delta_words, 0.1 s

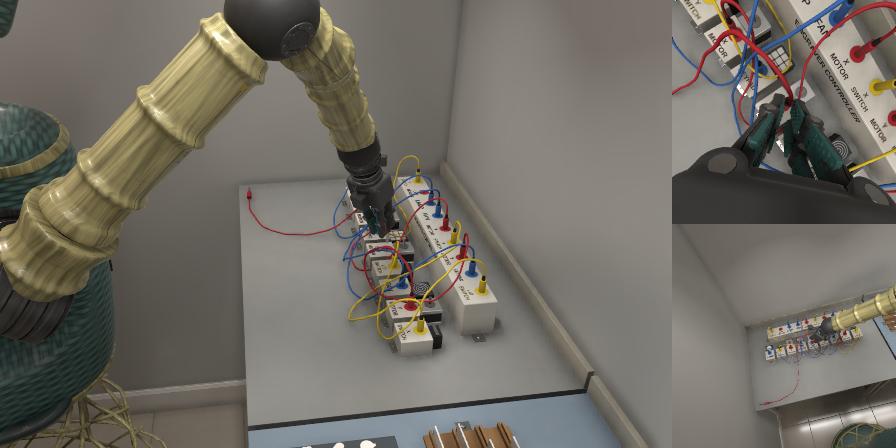R 105 697 1190, 25 92 30, 75 1 -66, 11. Base. Camera 810, 0 51 86, 100 -1 0

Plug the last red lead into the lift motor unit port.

R down 12 near 1 tipaway 0 close 11 B500500500
